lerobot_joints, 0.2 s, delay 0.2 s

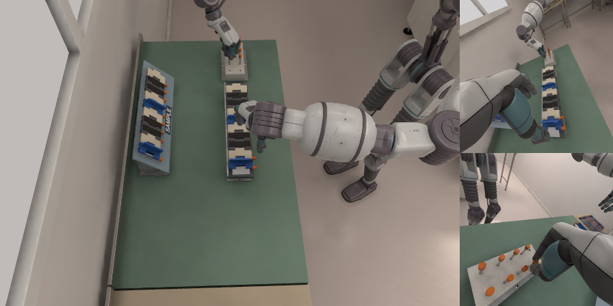R joints 83 59 -86 80 121 -74 -90, 652 -364 99, 0 0 -100, -21 98 0, 0, tips 21 43 152, 24 69 155, 9 53 89. L joints 92 34 -75 68 111 -77 -61, 801 126 268, 0 0 -100, 3 100 0, 94, tips 21 0 153, 30 -115 155, 6 -115 155. Torso joints 548. Base. Camera 1166 728 1282, -23 -47 -85, -91 42 1
{"right_j1.pos": 83.5, "right_j2.pos": 58.8, "right_j3.pos": -86.2, "right_j4.pos": 80.4, "right_j5.pos": 121.0, "right_j6.pos": -73.7, "right_j7.pos": -90.3, "right_grip.pos": 0, "right_thumb_x.pos": 20.8, "right_thumb_y.pos": 42.5, "right_thumb_z.pos": 152.5, "right_index_x.pos": 24.5, "right_index_y.pos": 69.1, "right_index_z.pos": 154.6, "right_middle_x.pos": 9.0, "right_middle_y.pos": 53.5, "right_middle_z.pos": 89.5, "left_j1.pos": 92.3, "left_j2.pos": 33.6, "left_j3.pos": -75.2, "left_j4.pos": 67.7, "left_j5.pos": 111.1, "left_j6.pos": -76.9, "left_j7.pos": -61.2, "left_grip.pos": 79, "left_thumb_x.pos": 21.4, "left_thumb_y.pos": -0.1, "left_thumb_z.pos": 153.1, "left_index_x.pos": 29.5, "left_index_y.pos": -114.8, "left_index_z.pos": 154.7, "left_middle_x.pos": 5.5, "left_middle_y.pos": -114.9, "left_middle_z.pos": 154.6, "t1.pos": 547.9, "forward.pos": 0.0, "left.pos": 0.0, "turn_left.pos": 0.0}

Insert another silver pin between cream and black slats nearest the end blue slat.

{"right_j1.pos": 83.9, "right_j2.pos": 59.0, "right_j3.pos": -86.0, "right_j4.pos": 80.7, "right_j5.pos": 120.9, "right_j6.pos": -74.2, "right_j7.pos": -89.8, "right_grip.pos": 0, "right_thumb_x.pos": 22.8, "right_thumb_y.pos": 55.9, "right_thumb_z.pos": 148.2, "right_index_x.pos": 26.6, "right_index_y.pos": 55.2, "right_index_z.pos": 149.3, "right_middle_x.pos": 9.0, "right_middle_y.pos": 53.4, "right_middle_z.pos": 83.4, "left_j1.pos": 92.3, "left_j2.pos": 33.6, "left_j3.pos": -75.2, "left_j4.pos": 67.7, "left_j5.pos": 111.1, "left_j6.pos": -76.9, "left_j7.pos": -61.2, "left_grip.pos": 80, "left_thumb_x.pos": 21.5, "left_thumb_y.pos": -0.1, "left_thumb_z.pos": 153.0, "left_index_x.pos": 29.5, "left_index_y.pos": -114.8, "left_index_z.pos": 154.7, "left_middle_x.pos": 5.6, "left_middle_y.pos": -115.5, "left_middle_z.pos": 154.6, "t1.pos": 548.0, "forward.pos": 0.1, "left.pos": 0.2, "turn_left.pos": 0.0}
